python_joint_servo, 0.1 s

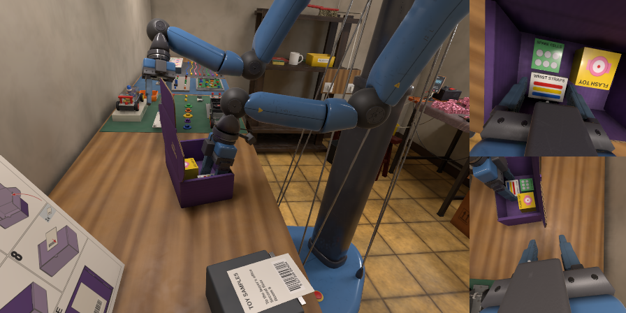R joints 22 19 94 35 -109 -94, 554 -279 171, 21 50 -84, 98 -14 16, 45. L joints -33 11 83 -6 -80 25, 494 -25 21, 26 -4 -97, -15 -99 0, 80. Torso joints 756. Base. Camera 772 532 441, -47 -74 -48, -86 50 7
right.servo_j([0.388, 0.337, 1.632, 0.610, -1.899, -1.635])
right.gripper.move(0.045)
left.servo_j([-0.578, 0.193, 1.448, -0.111, -1.402, 0.437])
left.gripper.move(0.080)
torso.move(0.756)
base.move(0.000, 0.000, 0.000)

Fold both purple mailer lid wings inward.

right.servo_j([0.389, 0.336, 1.633, 0.611, -1.899, -1.635])
left.servo_j([-0.578, 0.193, 1.519, -0.110, -1.473, 0.430])
